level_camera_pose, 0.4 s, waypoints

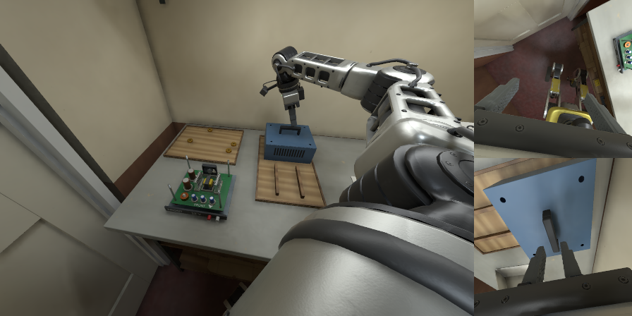R 215 298 549, 33 94 -6, 14 1 99, 26. L -305 83 -35, 0 100 0, 74 0 67, 110. Base. Head -42 42. Camera 449, 0 67 75, 100 0 0
R554575387533594494514501599026 L424521241500600500574500567110 B500500500 E500500

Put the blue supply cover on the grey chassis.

R553584388534594495514500599026
